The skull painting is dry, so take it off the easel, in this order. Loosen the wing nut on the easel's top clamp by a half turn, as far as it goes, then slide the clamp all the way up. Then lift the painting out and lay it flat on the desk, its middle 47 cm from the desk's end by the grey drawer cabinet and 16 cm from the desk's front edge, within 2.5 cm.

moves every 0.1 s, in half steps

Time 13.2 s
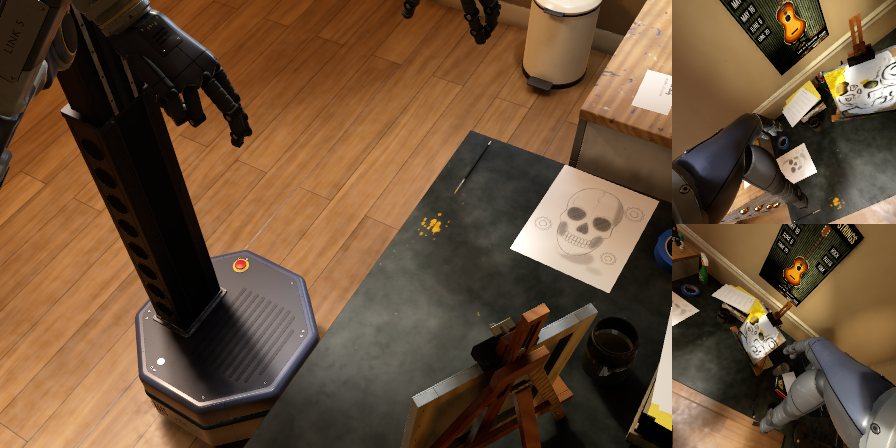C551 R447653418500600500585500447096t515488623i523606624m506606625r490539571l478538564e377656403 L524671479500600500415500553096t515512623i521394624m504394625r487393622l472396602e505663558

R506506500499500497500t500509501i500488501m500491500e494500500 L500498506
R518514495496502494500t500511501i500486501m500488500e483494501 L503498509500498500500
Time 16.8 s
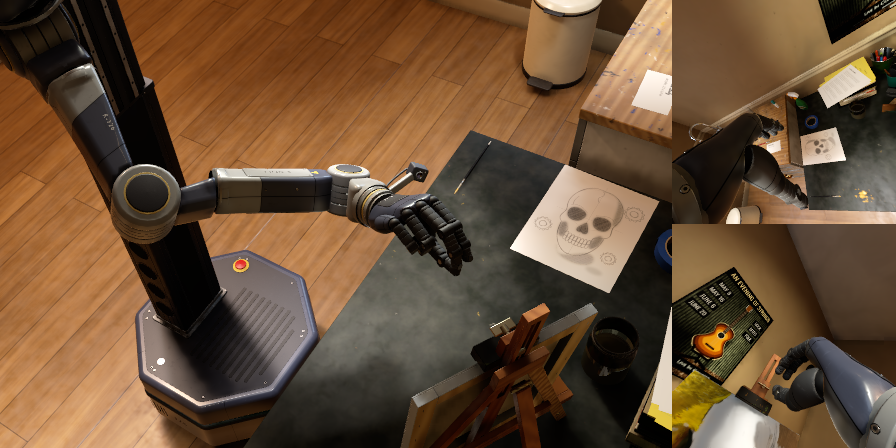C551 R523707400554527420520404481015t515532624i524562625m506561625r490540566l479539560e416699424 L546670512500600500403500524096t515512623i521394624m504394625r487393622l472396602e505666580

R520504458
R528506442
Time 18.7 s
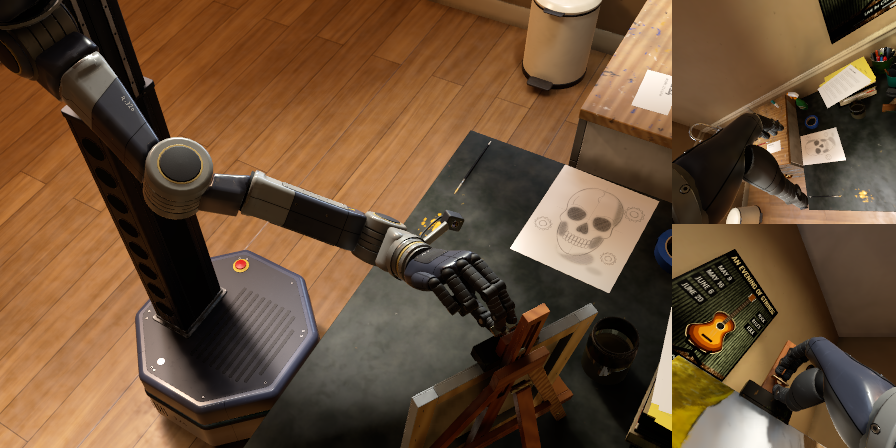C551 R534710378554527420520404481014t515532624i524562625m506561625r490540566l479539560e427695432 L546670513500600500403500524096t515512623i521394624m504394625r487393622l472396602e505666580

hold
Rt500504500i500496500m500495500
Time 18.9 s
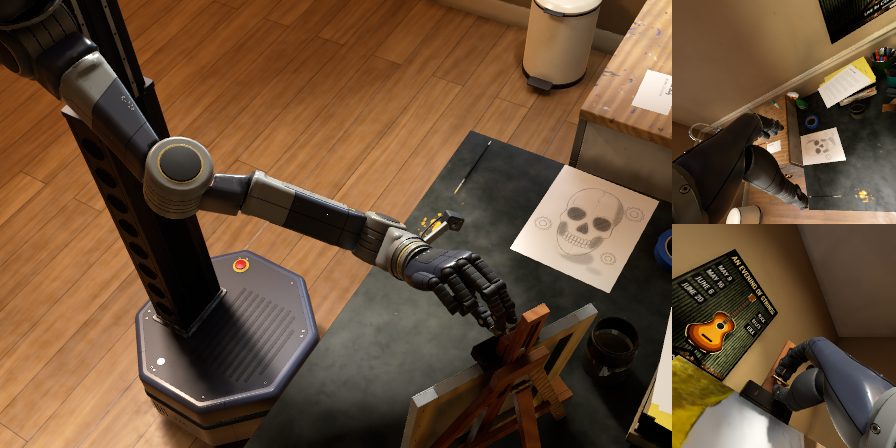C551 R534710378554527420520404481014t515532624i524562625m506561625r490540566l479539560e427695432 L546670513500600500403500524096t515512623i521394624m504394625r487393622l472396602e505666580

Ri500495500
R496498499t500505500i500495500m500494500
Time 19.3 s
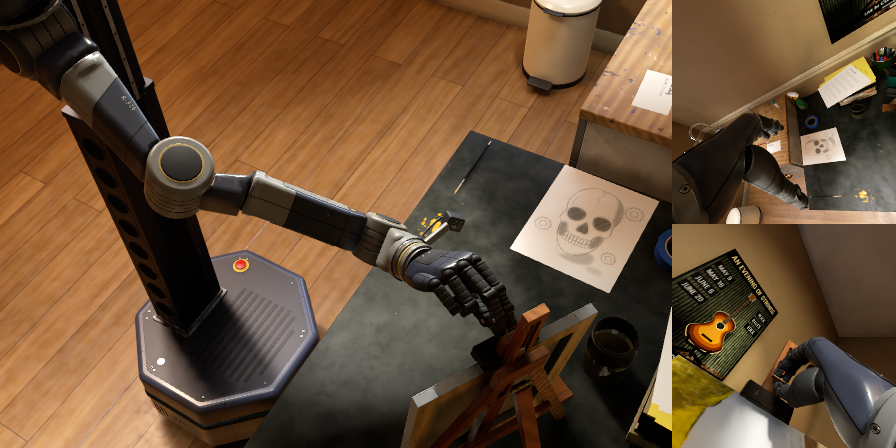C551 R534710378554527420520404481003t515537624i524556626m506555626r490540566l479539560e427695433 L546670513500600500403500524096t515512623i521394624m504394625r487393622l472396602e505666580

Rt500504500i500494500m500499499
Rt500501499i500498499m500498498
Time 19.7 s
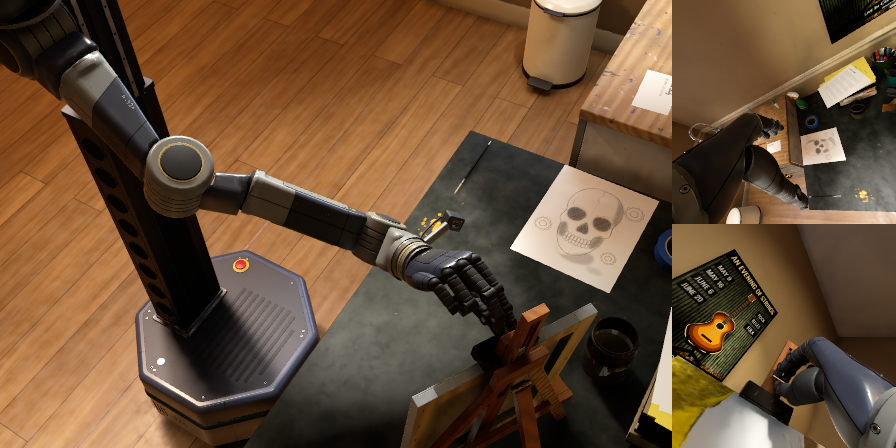C551 R534709378554527420520404481001t515538624i524554626m506554625r490540566l479539560e428695433 L546670513500600500403500524096t515512623i521394624m504394625r487393622l472396602e505666580

R496500501499500502500t503529486i496484493m499485492
R496500501491500510500r500500497l501500497
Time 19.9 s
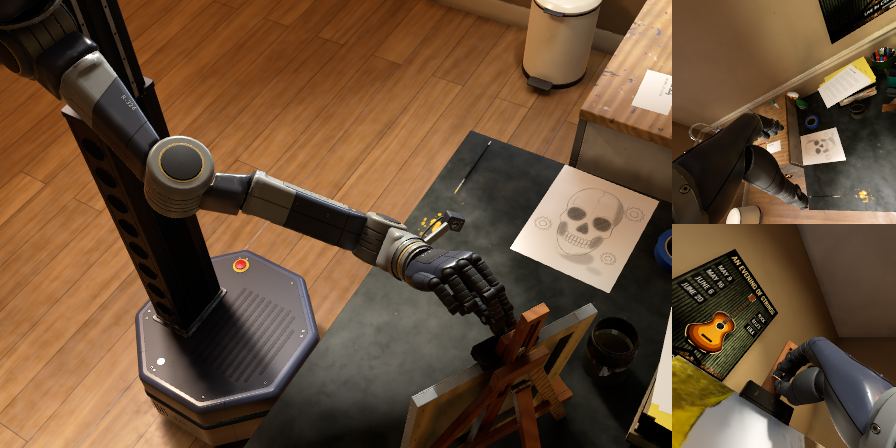C551 R534710378554527420520404482000t515540624i524553625m505552625r490540564l479539557e427695433 L546670513500600500403500524096t515512623i521394624m504394625r487393622l472396602e505666580

R497502501479500518500m500485492r500500497
R497502501467500529500t504528486i496484493l501501498
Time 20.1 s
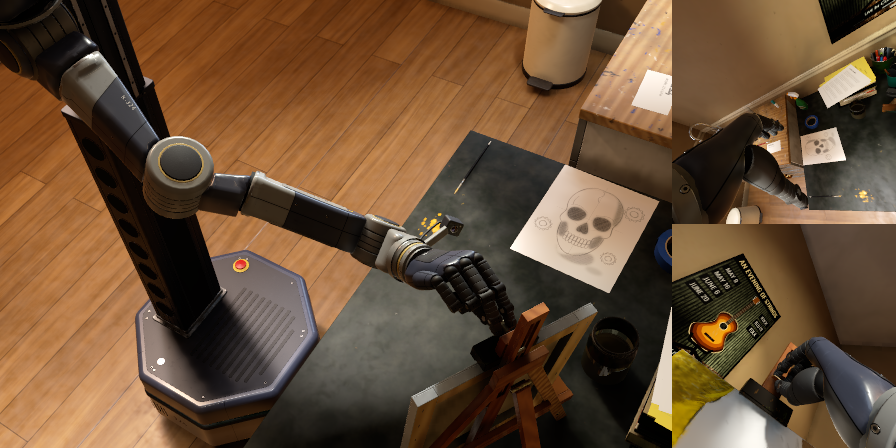C551 R534710378552524418526404489000t515540624i524554626m503551625r490540562l479539556e427695432 L546670513500600500403500524096t515512623i521394624m504394625r487393622l472396602e505666580

R497504501458500539500r500500497l500501498
R499504502450498551500
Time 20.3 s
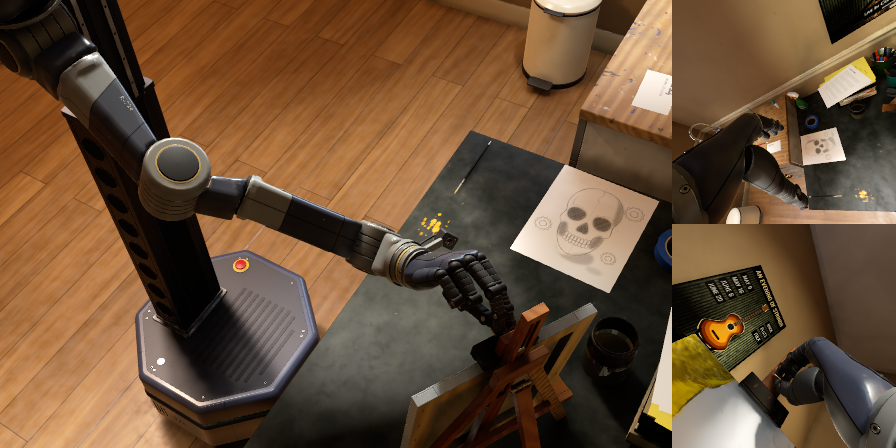C551 R534710378549518415540408503000t516541624i522554626m506551625r490540561l479540555e426694431 L546670513500600500403500524096t515512623i521394624m504394625r487393622l472396602e505666580

R499504502448494561500t502527487i498483492m499487493r500501497l500500498e473470455
R497504501452490570500
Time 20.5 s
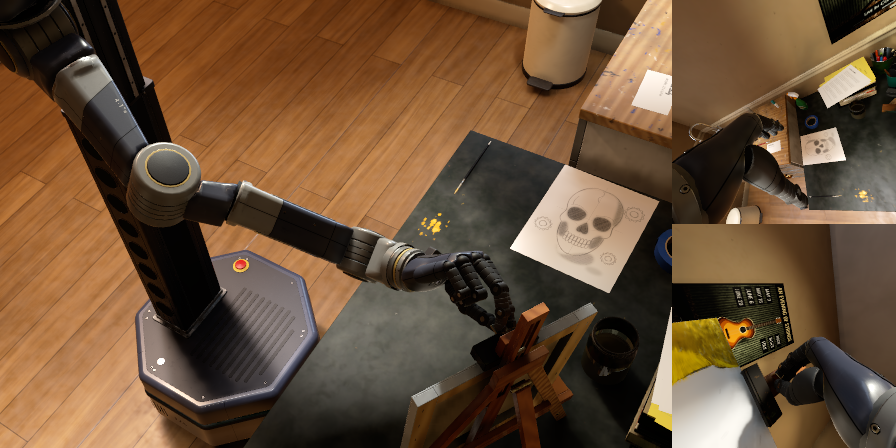C551 R534710378547513413559422520000t516541624i523554626m507551625r490540559l479540554e423691426 L546670513500600500403500524096t515512623i521394624m504394625r487393622l472396602e505666580

R497504501456490576500r500501498l500501498
R499506502457490579500e472436457
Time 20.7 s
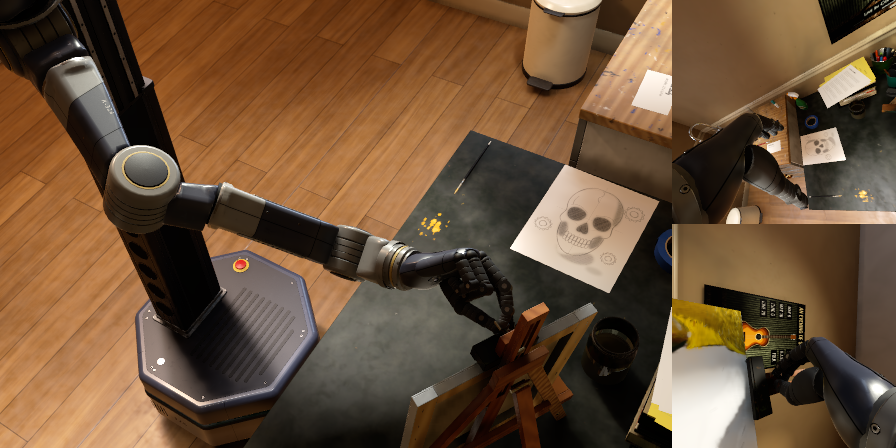C551 R534709378546511412577445534000t517540624i527552625m509552626r490541558l478540553e418686419 L546670513500600500403500524096t515512623i521394624m504394625r487393622l472396602e505666580

R499508502459488579500t501528486i493486494m496485491r500501499
R497508501462488576500
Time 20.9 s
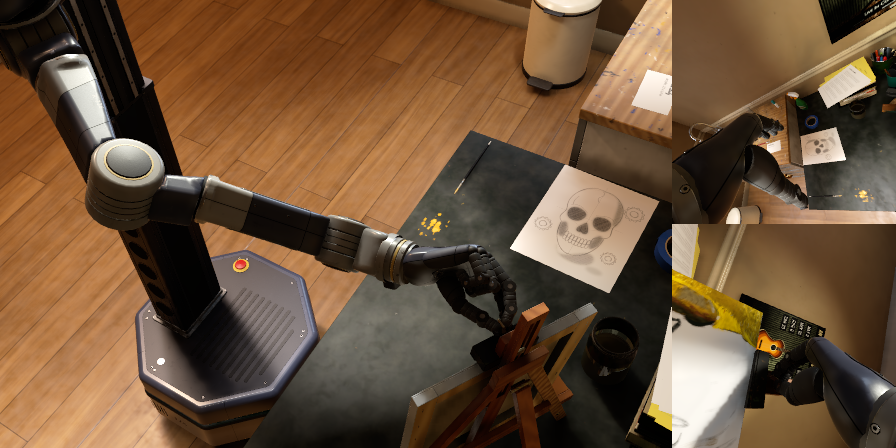C551 R534710378546511412587476543000t516540624i526552625m508552626r490541557l478541552e416678416 L546670513500600500403500524096t515512623i521394624m504394625r487393622l472396602e505666580

R497506501464490570500e524404504
R497504501471492558500t503528486r500501499l500501499
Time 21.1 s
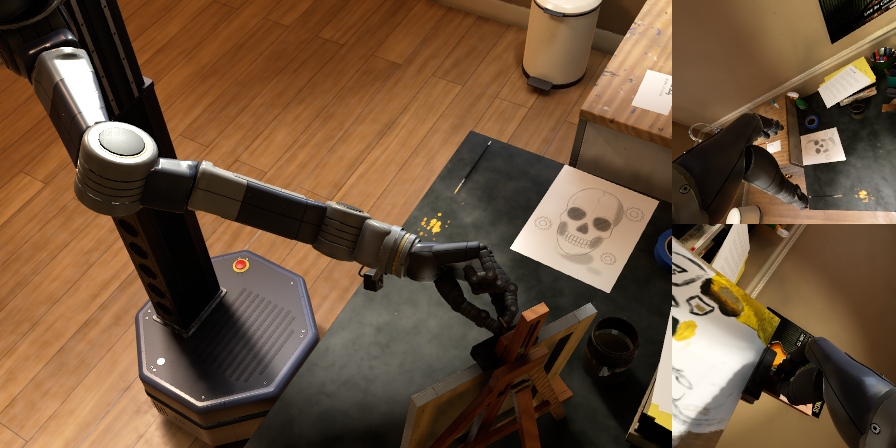C551 R534710379547511412588505547000t515541624i523553626m506552626r490542557l478541552e417668415 L546670513500600500403500524096t515512623i521394624m504394625r487393622l472396602e505666580

R497502501477494543500
R497500501482496534500
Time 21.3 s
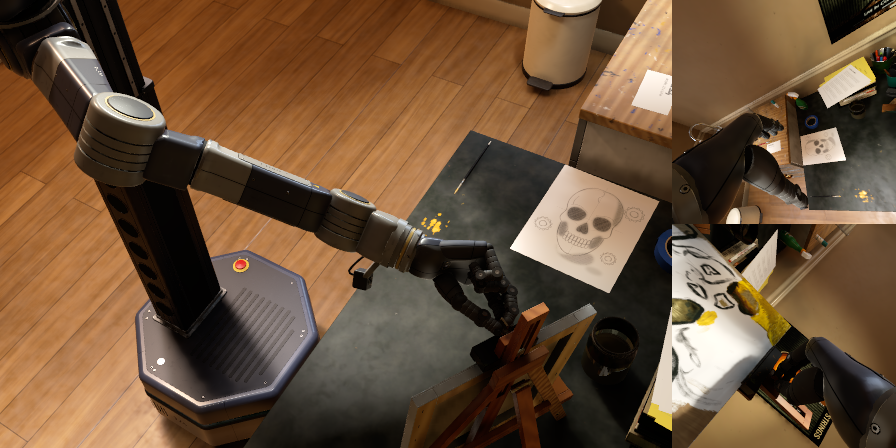C551 R534711379547511412584524548000t516541624i523553626m506552625r490542556l478542551e421659418 L546670512500600500403500524096t515512623i521394624m504394625r487393622l472396602e505666580

R498498499484496530500
R496496499484496530500e537460542
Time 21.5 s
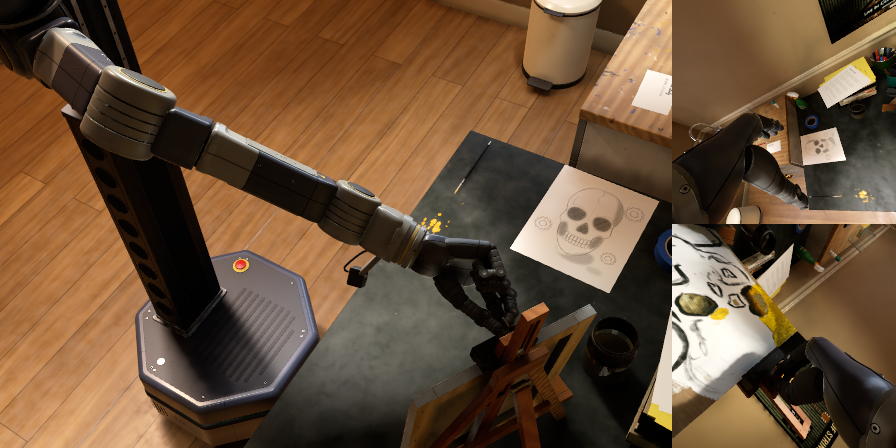C551 R534711379547512413581534548000t516540624i523553626m506552625r490542556l478542551e425652422 L546670512500600500403500524096t515512623i521394624m504394625r487393622l472396602e505666580

R496496499484498529500
R497496497486498525500
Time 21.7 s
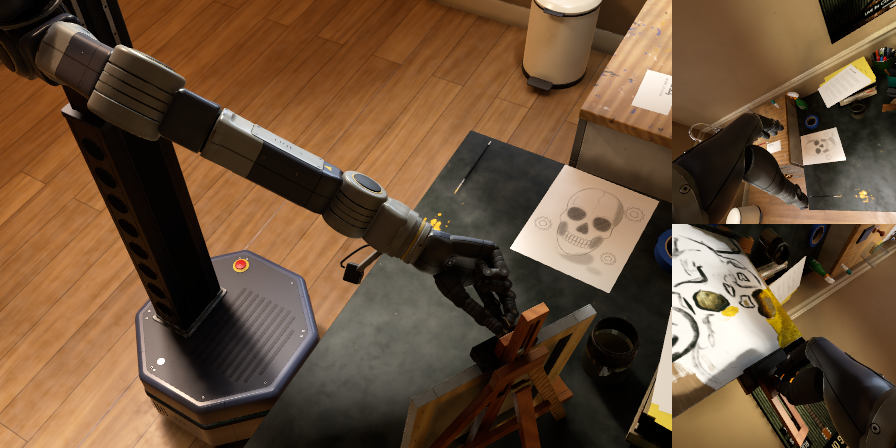C551 R534711379547512413574548546000t516541624i523554626m506551625r490542556l478542551e427649426 L546670513500600500403500524096t515512623i521394624m504394625r487393622l472396602e505666580

R496496499488498523500
R496498499489498522500
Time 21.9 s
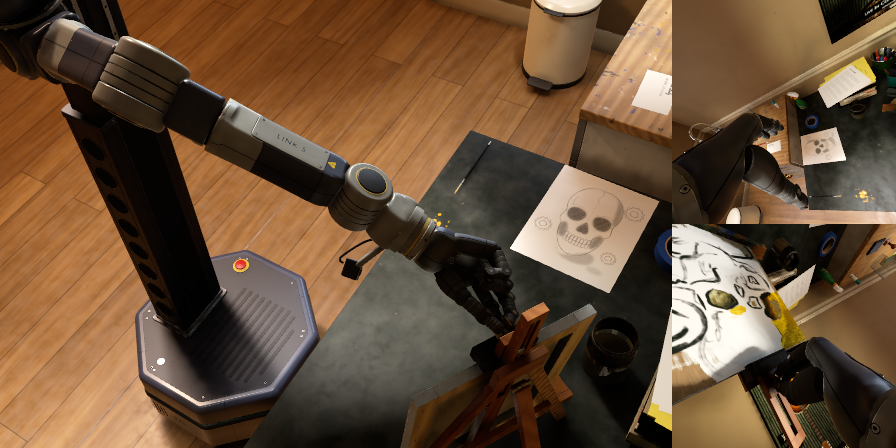C551 R534711379547512412569557545000t516541624i523554626m506551625r490542556l478542551e428648427 L546670513500600500403500524096t515512623i521394624m504394625r487393622l472396602e505666580

R496500499487498521500
R494500498486498523500e509510505
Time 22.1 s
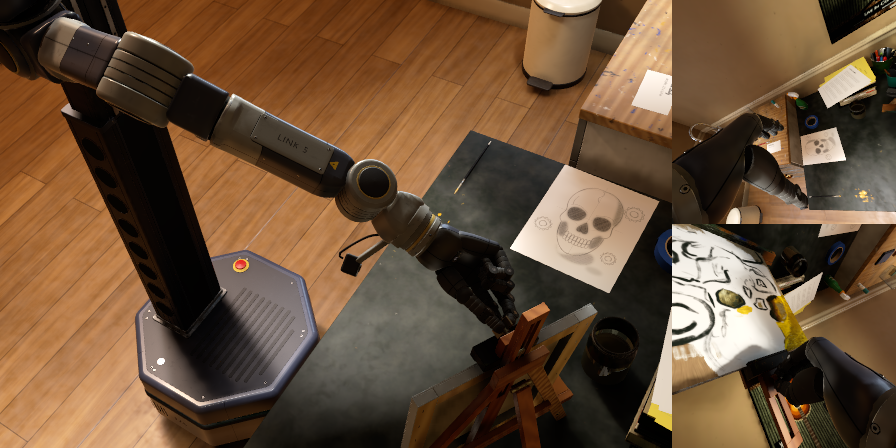C551 R535710379547512412564564543000t516541624i523554626m506551625r490542556l478542551e430647429 L546670513500600500403500524096t515512623i521394624m504394625r487393622l472396602e505666580

R496500499486496523500
R496500499481496534500e505532497
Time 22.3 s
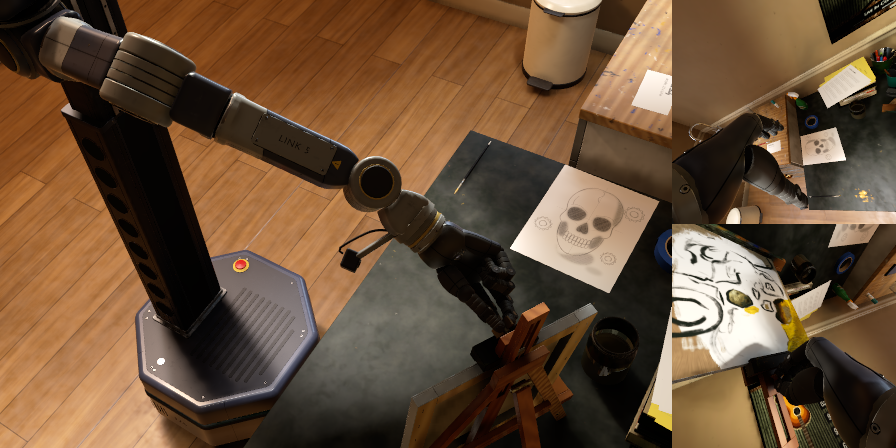C551 R535710379547511413557571540000t516541624i523553626m506551625r490542556l478542551e430648429 L546670513500600500403500524096t515512623i521394624m504394625r487393622l472396602e505666580

R496502499474494548500t501528486i497484492m499487492r499501500e512552502
R494502500468492559500e525556519
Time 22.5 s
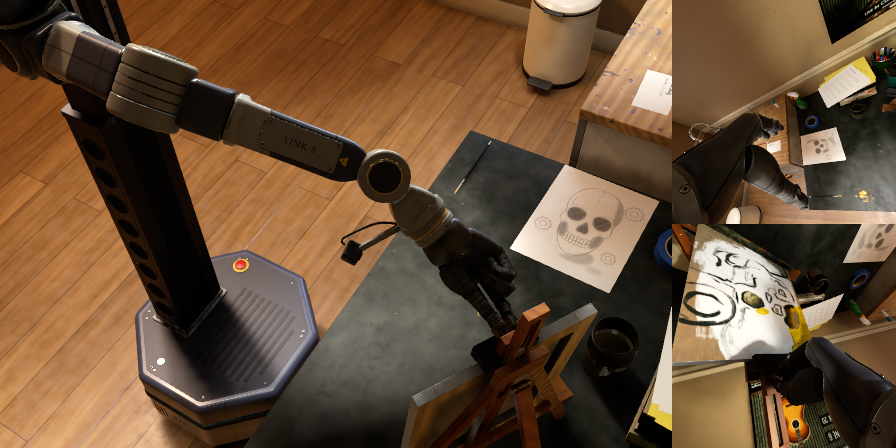C551 R535710379547511412543584534000t516540624i524553626m506551625r490542556l478542551e431652429 L546670513500600500403500524096t515512623i521394624m504394625r487393622l472396602e505666580

R492504499460486563500e532558530
R492504498452480562500i494487494e532556536
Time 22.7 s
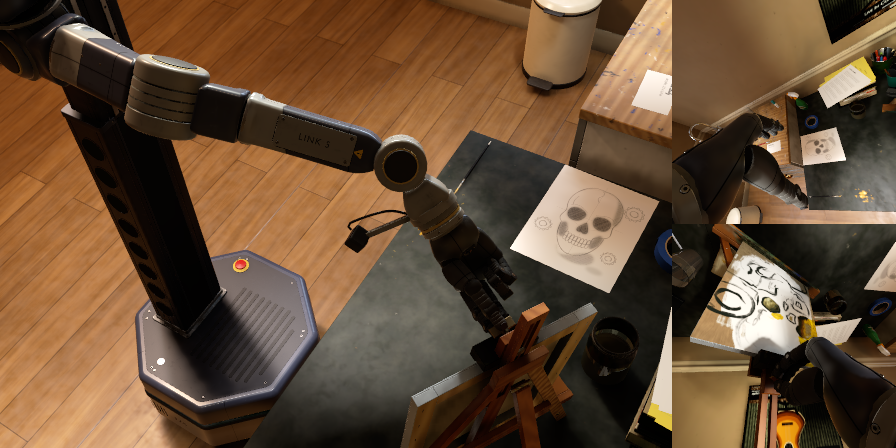C551 R535710379549510414521595523000t516540624i527551625m507552625r490543556l478542551e434658431 L546670513500600500403500524096t515512623i521394624m504394625r487393622l472396602e505666580

R489504496450474557500
R489504494452474551500
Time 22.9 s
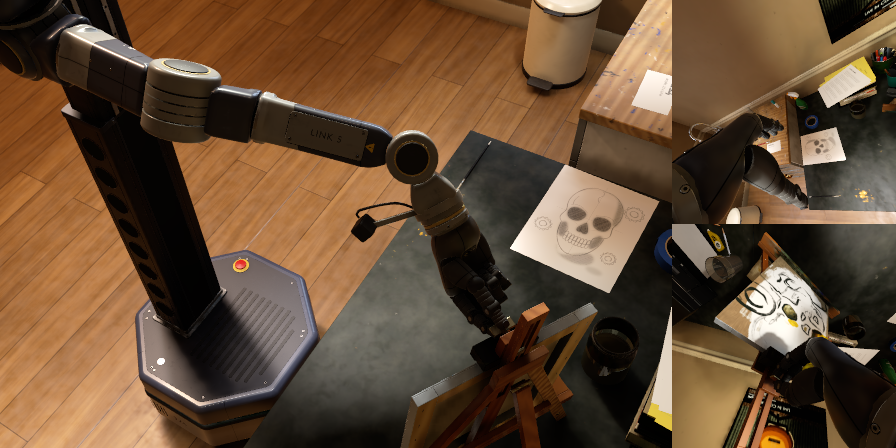C551 R534710379556506417498600506000t516540624i525552625m506551625r490543556l478542551e436661434 L546670513500600500403500524096t515512623i521394624m504394625r487393622l472396602e505666580

R491502495459478541500e512526514
R491500495469482532500i496485493m499489493e510518509
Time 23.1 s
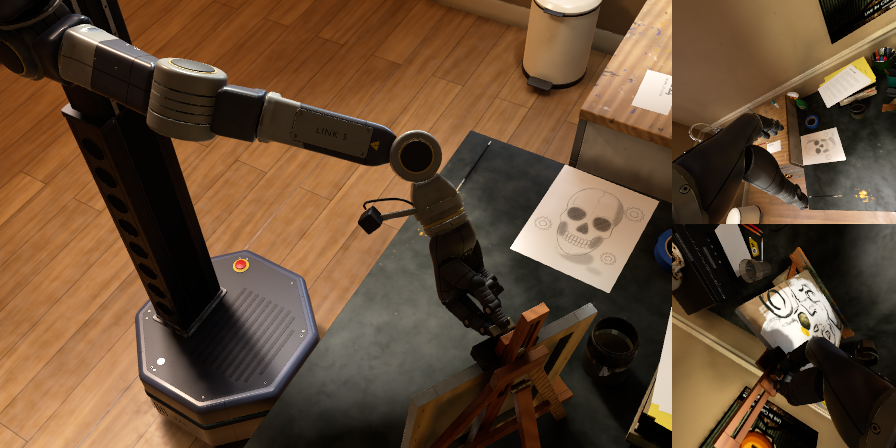C551 R534710379562504422481598490000t517539624i524553625m506550624r490543556l478542551e437663435 L546670513500600500403500524096t515512623i521394624m504394625r487393622l472396602e505666580

R493500496478488522500m499490495e506514508
R493498496486494512500m499493496e505516504
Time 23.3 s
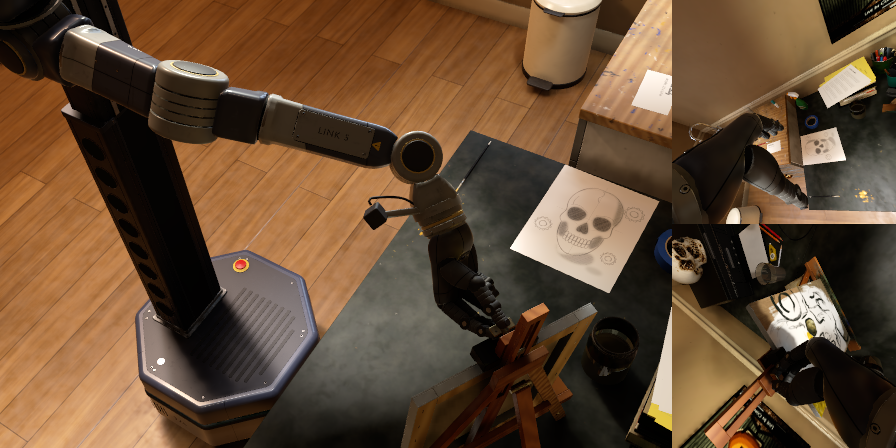C551 R534711379566503425473594481000t520538624i528553625m506546623r490543556l478542551e438663436 L546670513500600500403500524096t515512623i521394624m504394625r487393622l472396602e505666580

Rt497530485m500496498e501512504
Rt496531485m500498499
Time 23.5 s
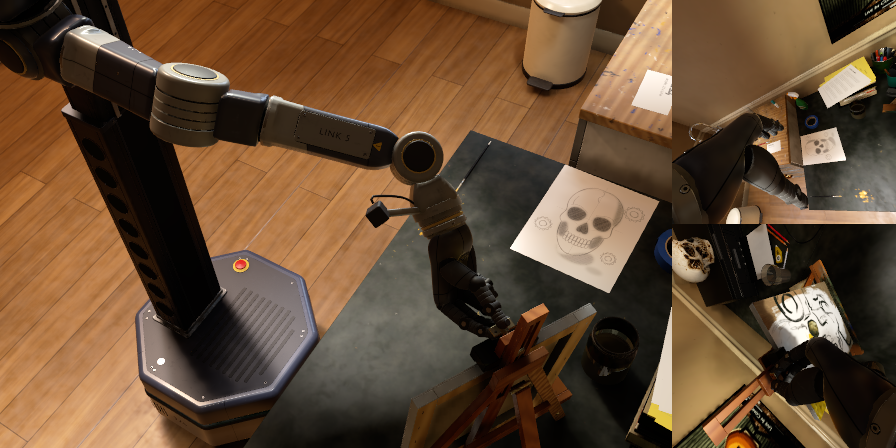C551 R534711379566503425472593479000t520538625i528553625m505545622r490543556l478542551e438664436 L546670513500600500403500524096t515512623i521394624m504394625r487393622l472396602e505666580

hold
hold
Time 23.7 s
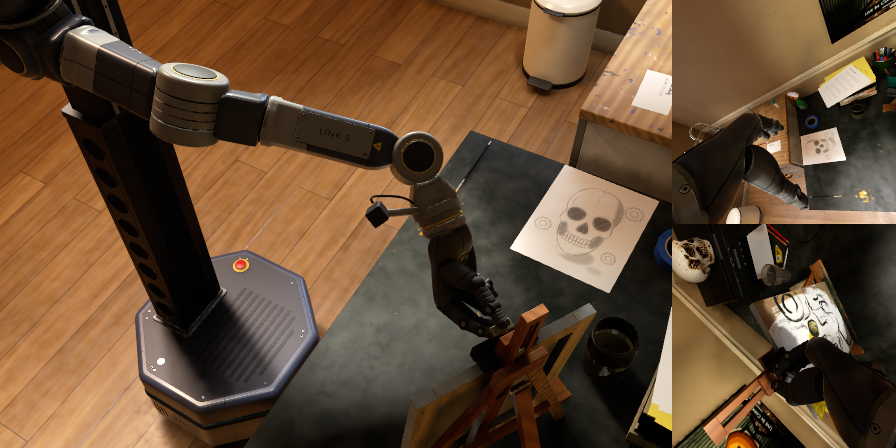C551 R534711378566503425472594479000t520538625i528553625m506546623r490543556l478542551e438664436 L546670513500600500403500524096t515512623i521394624m504394625r487393622l472396602e505666580

R495488496500500500500
R496476494501502498500t495531484i491484492m500499499
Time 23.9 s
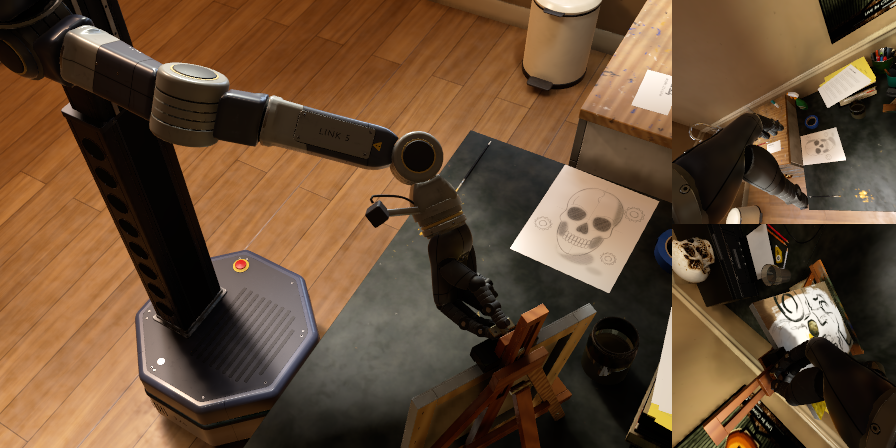C551 R534710378566503425472594479000t520538625i528553625m506546623r490543556l478542551e437664436 L546670513500600500403500524096t515512623i521394624m504394625r487393622l472396602e505666580

R497464495502504494500
R499456496505504491500t495532484i493483492m500498499
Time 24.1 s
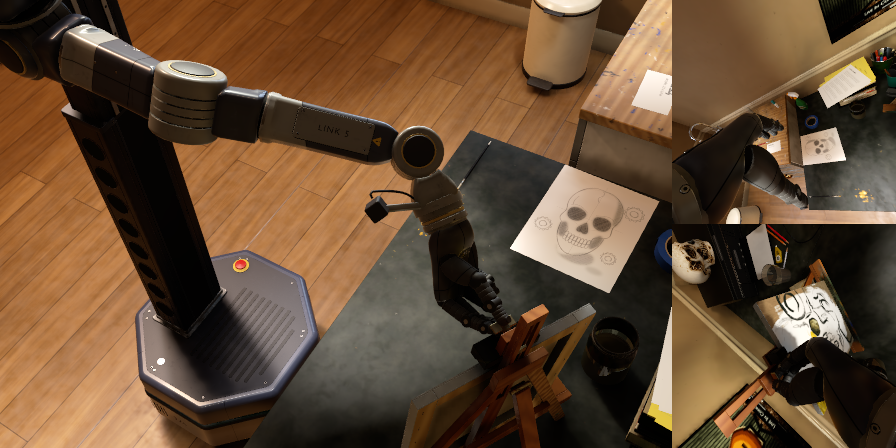C551 R534708378565503424473594480000t519539624i523554625m506548624r490543556l478542551e437662435 L546670513500600500403500524096t515512623i521394624m504394625r487393622l472396602e505666580

R499450496506504489500t496529485m499495498
R500448494506504489500
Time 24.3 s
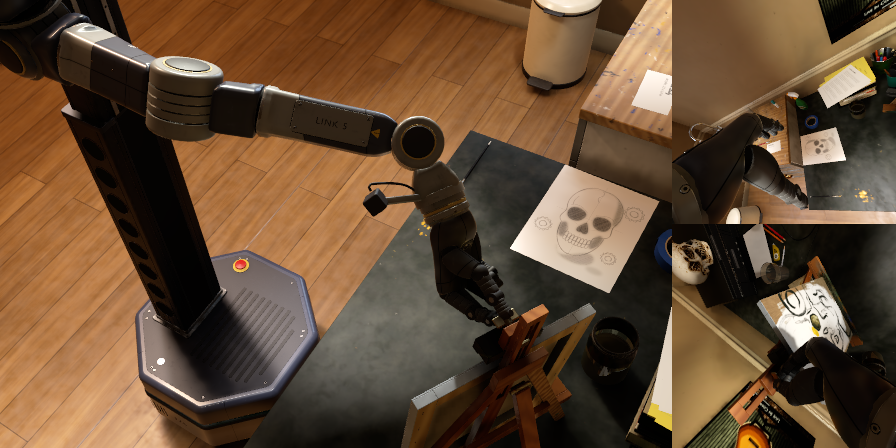C551 R534702377564502423476596483000t517540624i518554625m506550624r490543556l478542551e437660435 L546670513500600500403500524096t515512623i521394624m504394625r487393622l472396602e505666580

R499454496503502490500
R501460498503502490500t497528486i502482492m500493497
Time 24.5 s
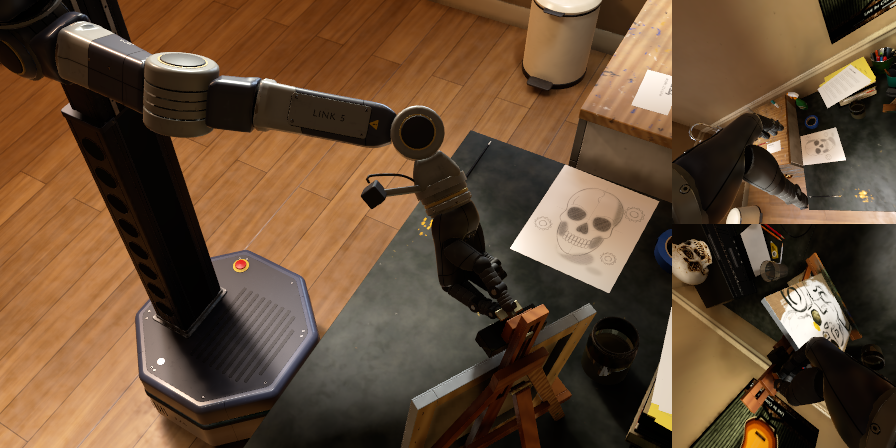C551 R535697377563502423479597485000t517541624i518554625m505549624r490543556l478542551e436658434 L546670513500600500403500524096t515512623i521394624m504394625r487393622l472396602e505666580

R501470498502502492500
R498478499502502494500
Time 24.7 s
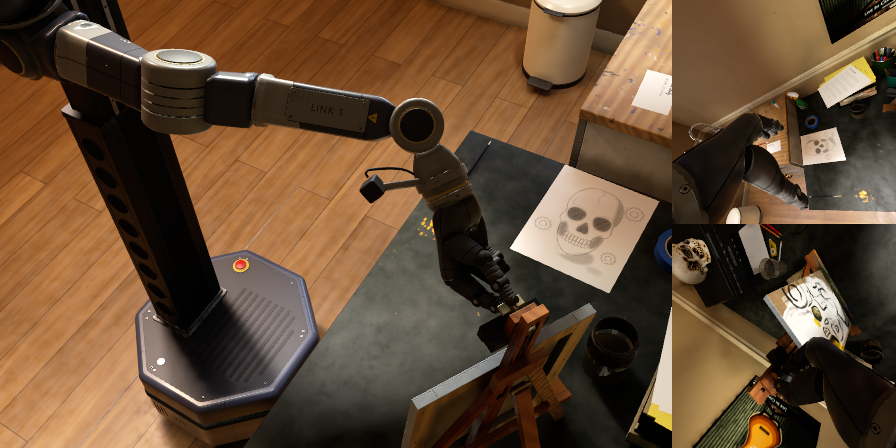C551 R535694376563502422481597487000t517540624i518554625m506549624r490543556l478542551e436657434 L546670513500600500403500524096t515512623i521394624m504394625r487393622l472396602e505666580

R498486499499500496500t496529485
R498490499499500496500
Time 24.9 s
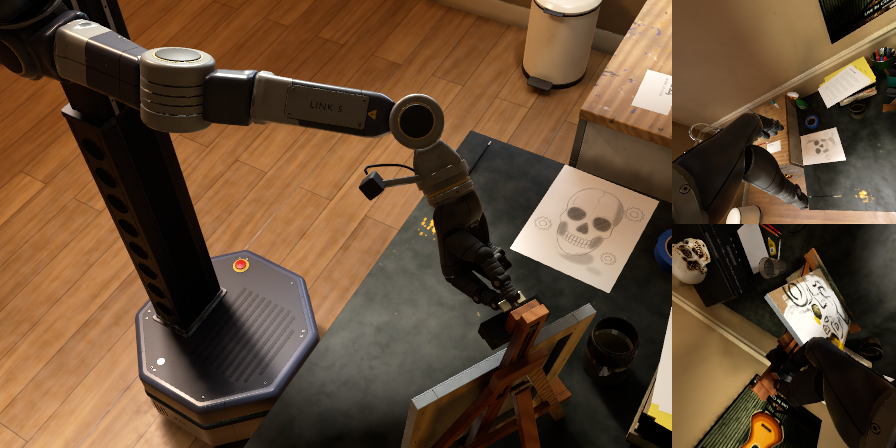C551 R535692376562501422482598487000t517540624i519553625m506549624r490543556l478542551e436656434 L546670513500600500403500524096t515512623i521394624m504394625r487393622l472396602e505666580

hold
Rt495529485m500494497
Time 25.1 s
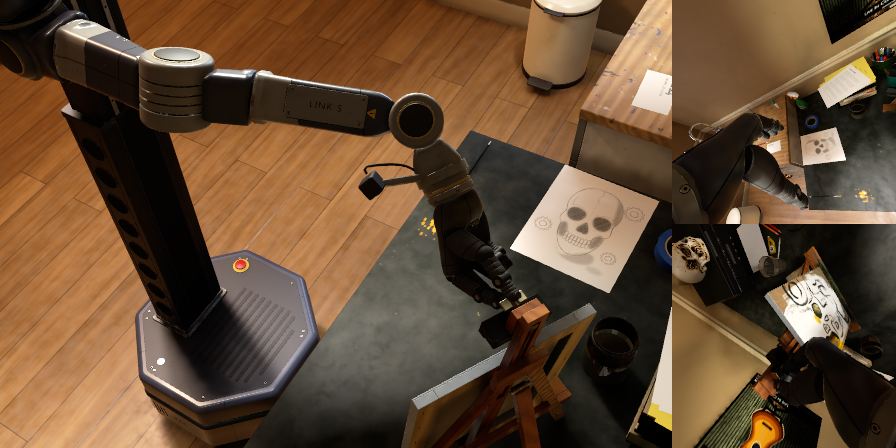C551 R535692376562501422483598487000t517540624i519553625m506549624r490543556l478542551e436656434 L546670513500600500403500524096t515512623i521394624m504394625r487393622l472396602e505666580

hold
hold
R496498499492496506500t493529485
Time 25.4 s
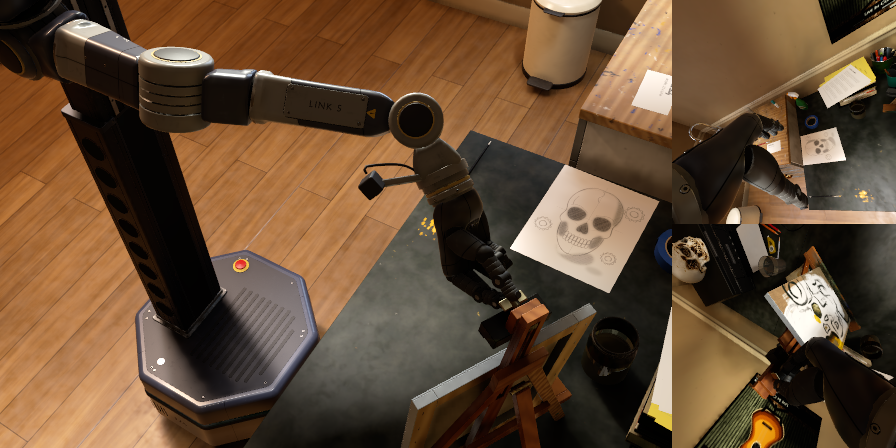C551 R535692376562501422483598487000t517540624i519553625m506550625r490543556l478542551e436656434 L546670513500600500403500524096t515512623i521394624m504394625r487393622l472396602e505666580

R496496499486494512500
R494496498485494514500
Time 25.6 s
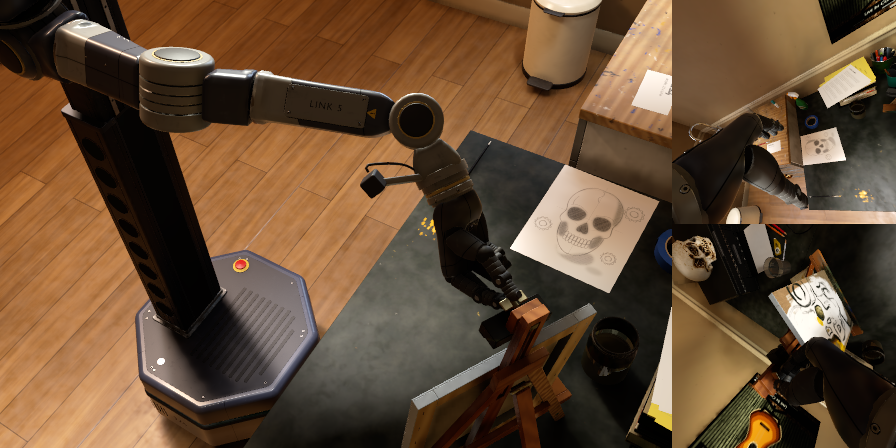C551 R535692376564501423480597484000t517540624i519554625m506549625r490543556l478542551e436656434 L546670513500600500403500524096t515512623i521394624m504394625r487393622l472396602e505666580

R494496500486494512500e511498512
hold
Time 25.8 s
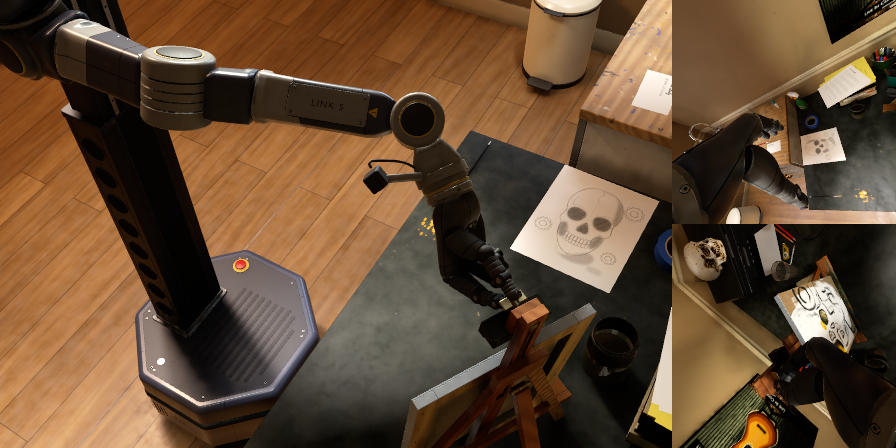C551 R535691376566501424475595479000t517540624i519554625m506549625r490543556l478542551e436655435 L546670513500600500403500524096t515512623i521394624m504394625r487393622l472396602e505666580

Rt492528485i501481491
hold
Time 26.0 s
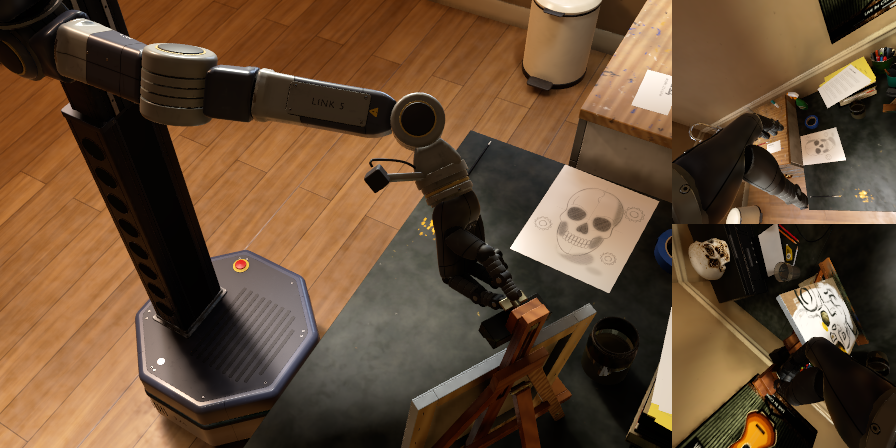C551 R535691376566500425474594477000t517540624i519554625m506549625r490543556l478542551e436655435 L546670513500600500403500524096t515512623i521394624m504394625r487393622l472396602e505666580

hold
R496496499496500501500
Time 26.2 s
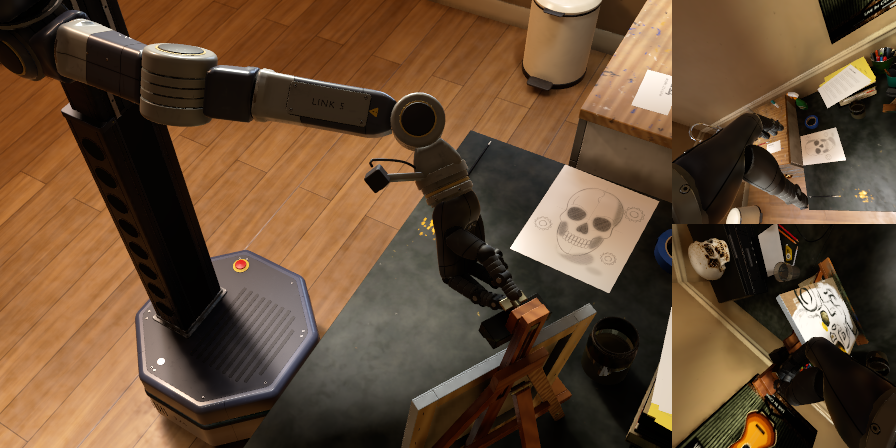C551 R535691376566500425474594477000t517540624i520554625m507550625r490543556l478542551e436655435 L546670512500600500403500524096t515512623i521394624m504394625r487393622l472396602e505666580

Rt495508496i501491497m500501500l501500500
Rt500490499i500499500
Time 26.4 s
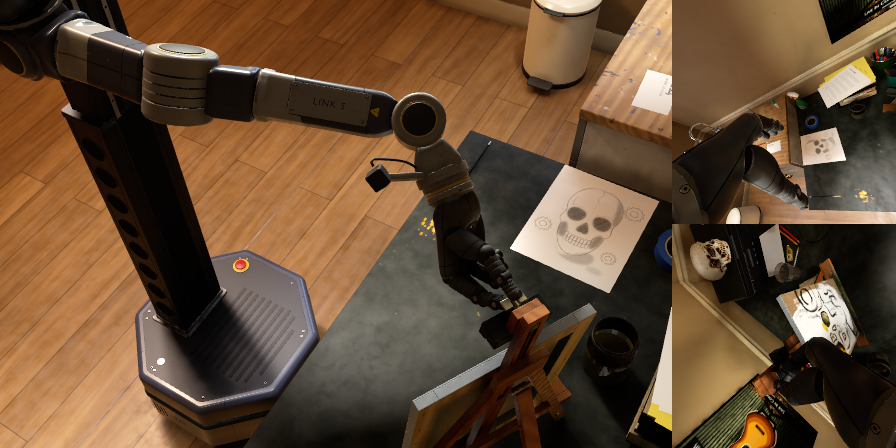C551 R535691376566501425473593477000t517540624i520554625m507550625r490543556l478542551e437655436 L546670512500600500403500524096t515512623i521394624m504394625r487393622l472396602e505666580

Rt501492498i500499500
Rt502492498i499498499m500499500
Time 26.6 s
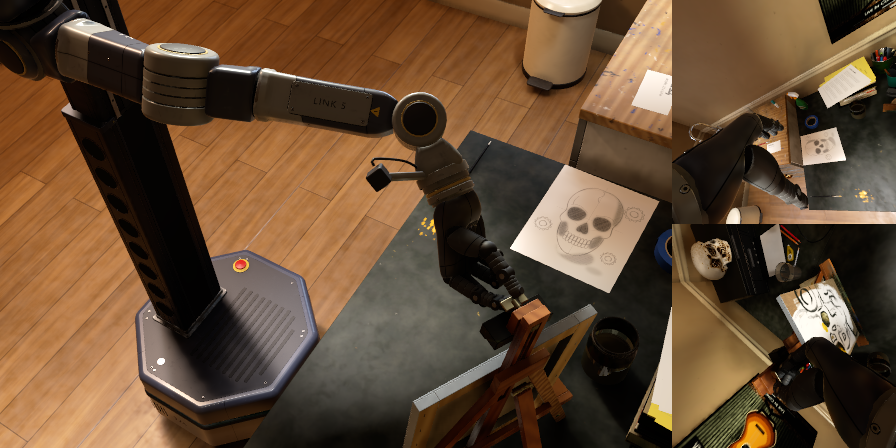C551 R536691376566500425473593476004t517534623i520556626m507551625r490543556l478542551e437655436 L546670513500600500403500524096t515512623i521394624m504394625r487393622l472396602e505666580

Rt500492500i499497499
Rt499496501m500498499
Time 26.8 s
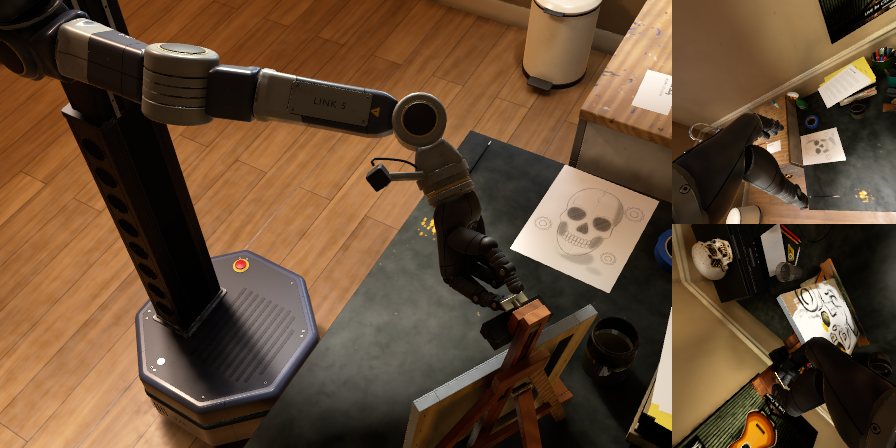C551 R536691376566500425473593476008t518530622i520556626m507551625r490543556l478542551e437655436 L546670513500600500403500524096t515512623i521394624m504394625r487393622l472396602e505666580

Rt498499502
Ri500498499m500499499
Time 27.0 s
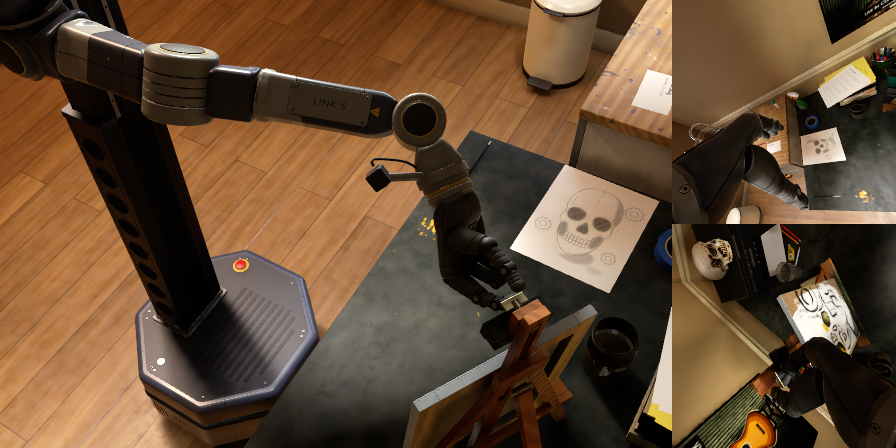C551 R535691376566500425473593476010t517528623i520556626m507551625r490543556l478542551e437655436 L546670513500600500403500524096t515512623i521394624m504394625r487393622l472396602e505666580

hold
Rt500501500
Rm500499500
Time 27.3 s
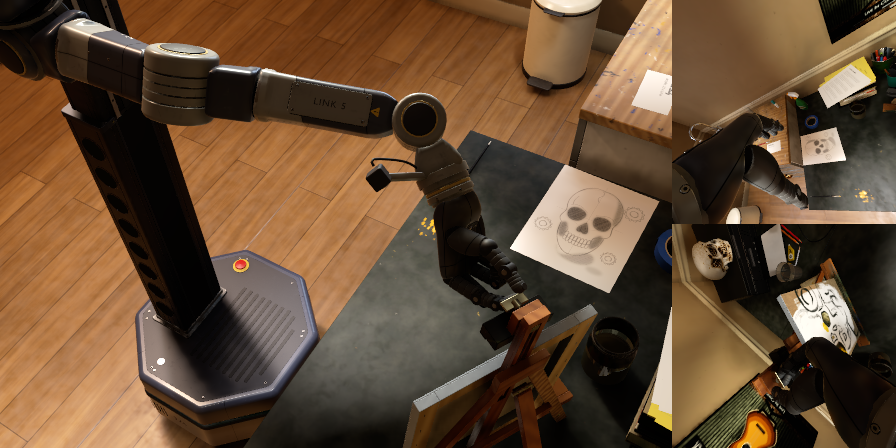C551 R535691376566500425473593476009t516530624i520556626m507551625r490543556l478542551e437655436 L546670513500600500403500524096t515512623i521394624m504394625r487393622l472396602e505666580

hold
Ri500498500
R494498500i500499500
R493500502m500500499
R491502508501500498500t500499500i500501500m500501500
